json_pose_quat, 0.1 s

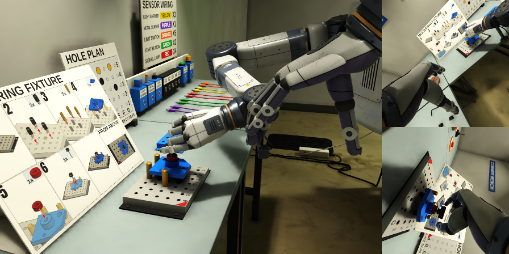R 555 -22 102, 68 -57 -46, 65 76 1, 32, tips 15 14 124, 15 79 125, 7 44 74, -10 41 64, -22 40 58. L 397 338 252, 0 0 -100, -87 50 0, 96, tips 15 12 123, 21 -106 124, 4 -106 125, -13 -107 122, -28 -104 102. Base. Camera 574 743 415, -7 -94 -33, -100 8 -1
{"right": {"position": [0.555, -0.022, 0.102], "rotation": [0.491, 0.298, 0.800, -0.174], "gripper": 0.032, "thumb": [0.015, 0.014, 0.124], "index": [0.015, 0.079, 0.125], "middle": [0.007, 0.044, 0.074], "ring": [-0.010, 0.041, 0.064], "little": [-0.022, 0.040, 0.058]}, "left": {"position": [0.397, 0.338, 0.252], "rotation": [0.000, -0.502, 0.865, -0.002], "gripper": 0.096, "thumb": [0.015, 0.012, 0.123], "index": [0.021, -0.106, 0.124], "middle": [0.004, -0.106, 0.125], "ring": [-0.013, -0.107, 0.122], "little": [-0.028, -0.104, 0.102]}, "base": [0.000, 0.000, 0.000]}

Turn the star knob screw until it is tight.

{"right": {"position": [0.555, -0.022, 0.119], "index": [0.015, 0.080, 0.125], "ring": [-0.010, 0.040, 0.065], "little": [-0.021, 0.040, 0.058]}}
